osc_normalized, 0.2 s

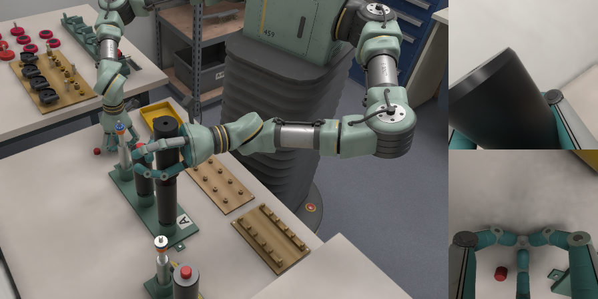R 483 -314 -1, 0 0 -100, 41 91 0, 19, tips 0 -18 132, 15 8 132, -15 8 132. L 684 9 320, 83 -56 0, -56 -83 0, 28, tips 0 -14 123, 21 -18 149, -22 -10 147. Base. Camera 1047 434 871, -61 -39 -69, -59 81 7

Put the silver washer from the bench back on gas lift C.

[-0.004, -0.001, 0.015, 0.000, 0.000, 0.000, 0.94, 0.000, 0.000, 0.000, 0.000, 0.000, 0.000, 0.000, 0.000, 0.000, 0.000, 0.000, 0.000, 0.000, 0.000, 0.000, 0.55, 0.000, 0.000, 0.000, 0.000, 0.000, 0.000, 0.000, 0.000, 0.000, 0.000, 0.000, 0.000]
